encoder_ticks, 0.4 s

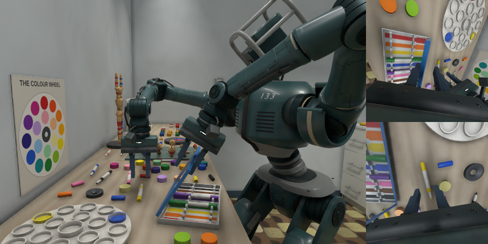R joints 105 30 -109 94 102 -79 -5, 479 -120 67, -1 -1 -100, 92 -40 0, 35. L joints 136 30 -129 125 -85 39 138, 414 57 134, 34 -31 -89, 67 -58 46, 33. Torso joints 273. Base. Camera 720 593 331, -48 -87 -13, -87 48 1
3240,2388,811,3121,3212,1155,1986,35,3592,2393,579,3473,1086,2494,3614,33,273,0,0,2048

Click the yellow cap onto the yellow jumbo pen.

3190,2383,797,3114,3172,1197,1991,35,3592,2393,579,3473,1086,2494,3614,33,273,0,0,2048
